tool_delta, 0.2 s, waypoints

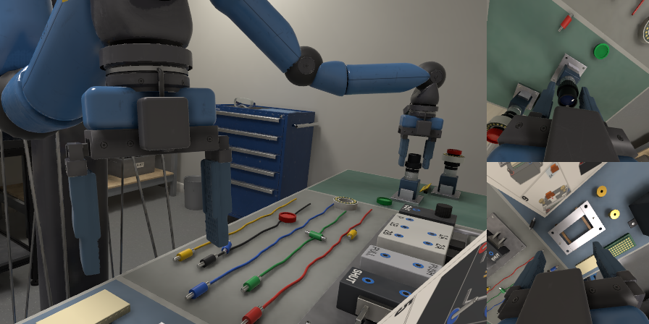R -61 130 275, 10 99 -10, -88 4 -48, 94. L 466 170 930, 0 100 0, -97 0 24, 49. Base. Camera 273, 1 21 98, 100 -7 0

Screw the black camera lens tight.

R500500500 L501500500500500443500 B500500500
